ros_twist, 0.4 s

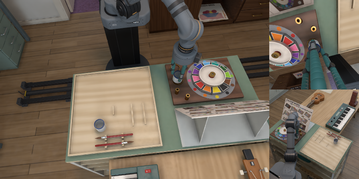R 543 288 86, -1 0 -100, 47 -88 0, 48. Base. Camera 1062 65 880, -50 -1 -87, 9 99 -7

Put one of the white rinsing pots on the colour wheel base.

twist: {linear: {x: -0.004, y: 0.013, z: -0.003}, angular: {x: -0.02, y: 0.01, z: 0.02}}
gripper: {position: 0.039}
cmd_vel: {linear: {x: 0.000, y: 0.000}, angular: {z: 0.000}}
